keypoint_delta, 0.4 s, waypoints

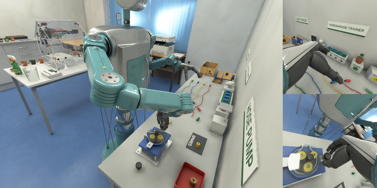R 126 466 511, 1 100 0, -26 0 96, 33, tips 14 23 124, 24 71 126, 6 71 125. L 403 373 932, 33 63 -70, -93 11 -34, 96, tips 15 12 123, 21 -106 124, 4 -106 125. Base. Camera 575, 2 49 87, 100 -4 0

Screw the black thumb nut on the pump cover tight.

R501500501522499530477500466t500506500i500492500m500494500 L500500500500500500500500500 B500500500
